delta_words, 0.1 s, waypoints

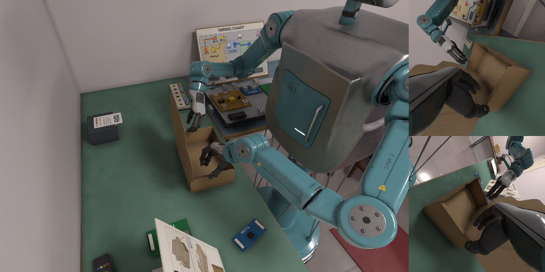R -48 620 747, -42 90 -13, 27 -1 -96, 40, tips 15 20 124, 21 74 125, 4 75 125. L 22 620 519, -44 89 -14, 32 1 -95, 40, tips 16 -19 124, 21 -75 125, 4 -74 125. Base. Camera 728, 1 67 74, 100 -1 0

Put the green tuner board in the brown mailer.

R right 1 up 5 tipright 1 open 1t501500500i500501500m500500500 L right 1 up 2 away 1 tipaway 1 tipright 1 close 1t500500500i500500500m500500500 B500500500
